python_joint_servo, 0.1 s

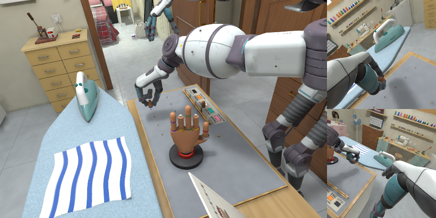R joints 76 76 -42 113 -94 64 -156, 662 -365 267, -6 25 -97, 97 24 0, 119, tips 21 -14 152, 30 130 154, 6 130 154. L joints 110 27 -101 95 48 -63 73, 815 -31 102, 4 1 -100, -99 15 -4, 1, tips 21 -43 152, 25 -75 154, 9 -54 84. Torso joints 477. Camera 873 660 573, -13 -79 -60, -97 23 -10
right.servo_j([1.319, 1.328, -0.739, 1.970, -1.634, 1.110, -2.722])
right.gripper.move(0.119)
right.move_thumb(0.021, -0.014, 0.152)
right.move_index(0.030, 0.130, 0.154)
right.move_middle(0.006, 0.130, 0.154)
left.servo_j([1.925, 0.465, -1.756, 1.650, 0.834, -1.097, 1.273])
left.gripper.move(0.001)
left.move_thumb(0.021, -0.043, 0.152)
left.move_index(0.025, -0.075, 0.154)
left.move_middle(0.009, -0.054, 0.084)
torso.move(0.477)

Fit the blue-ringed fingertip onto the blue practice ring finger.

right.servo_j([1.319, 1.328, -0.739, 1.969, -1.634, 1.111, -2.724])
right.move_thumb(0.021, -0.013, 0.152)
right.move_middle(0.006, 0.130, 0.155)
left.servo_j([1.980, 0.604, -1.762, 1.711, 1.013, -0.899, 0.903])
left.gripper.move(0.000)
left.move_thumb(0.024, -0.063, 0.145)
left.move_index(0.028, -0.054, 0.146)
left.move_middle(0.009, -0.054, 0.081)
